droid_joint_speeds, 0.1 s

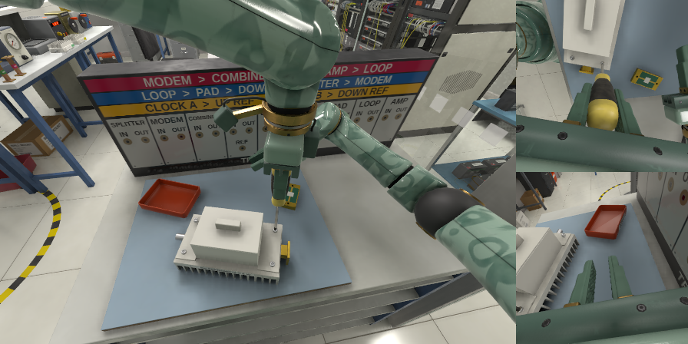R joints 65 26 -49 71 -95 88 86, 569 -53 128, -8 88 -46, 100 10 0, 20. L joints 141 -8 -119 88 161 -77 167, 404 -81 219, -1 0 -100, 95 -30 -1, 29. Torso joints 302. Base. Head -7 44. Camera 162 -10 491, 71 -9 -70, -12 -99 0

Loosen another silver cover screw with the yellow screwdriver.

[0.00, 0.00, 0.00, 0.00, 0.00, 0.00, 0.00, 0.82, 0.00, 0.03, 0.07, -0.03, 0.00, -0.13, -0.15, 1.00, 0.000, 0.000, 0.000, 0.00, 0.00, 0.00]
